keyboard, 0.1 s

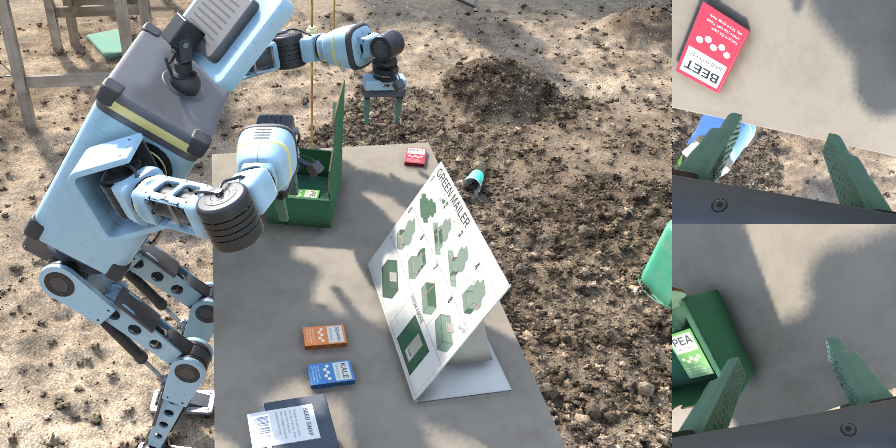R -93 1002 1487, 9 98 19, -23 21 -95, 72. L 138 1038 1960, -3 100 -4, -99 -4 -16, 72. Base. Camera 1948, 1 58 81, 100 -1 0

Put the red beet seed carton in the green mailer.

L> d23 f8 s6 e4
